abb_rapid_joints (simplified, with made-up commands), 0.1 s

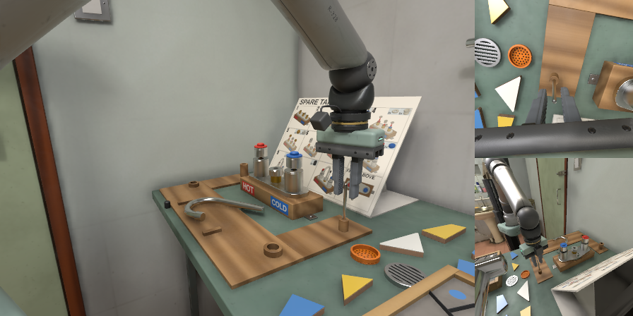R joints 27 45 8 81 -7 54 -4, 605 -233 95, 1 0 -100, 24 97 0, 20. Torso joints 462. Base. Camera 76 -345 285, 80 56 -23, 56 -82 -4
MoveAbsJ [27.4,44.8,7.8,80.9,-6.8,54.3,-3.9], v10, fine, tool0;
g_MoveTo 20.3;
Set_torso [461.8];
Set_base [0.0,0.0,0.0];

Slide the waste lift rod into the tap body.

MoveAbsJ [27.3,45.1,7.8,81.1,-6.8,53.8,-3.9], v40, fine, tool0;
Set_base [-0.1,-0.2,0.0];
